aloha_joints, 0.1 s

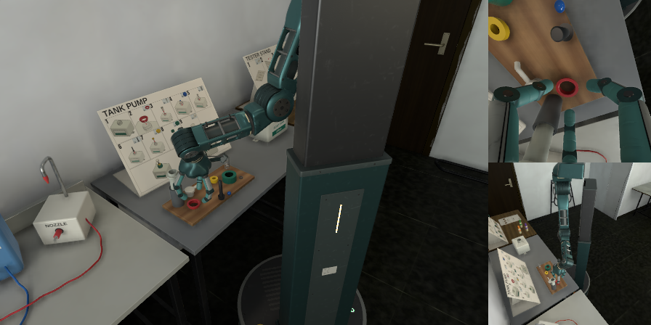R joints -103 15 69 -37 -103 -57, 71 364 67, 5 9 -99, -94 34 -2, 56, tips 0 -36 152, 32 18 152, -31 18 152. Torso joints 823. Base. Camera -737 350 692, 83 -15 -54, -20 -98 -3
[-1.804, 0.261, 1.209, -0.652, -1.796, -0.994, 0.38, 0.000, -0.036, 0.152, 0.032, 0.018, 0.152, -0.031, 0.018, 0.152, 0.823, 0.000, 0.000, 0.000]

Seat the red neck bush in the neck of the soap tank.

[-1.802, 0.264, 1.181, -0.643, -1.772, -0.975, 0.38, 0.000, -0.037, 0.152, 0.032, 0.018, 0.152, -0.031, 0.018, 0.152, 0.823, 0.000, 0.000, -0.001]
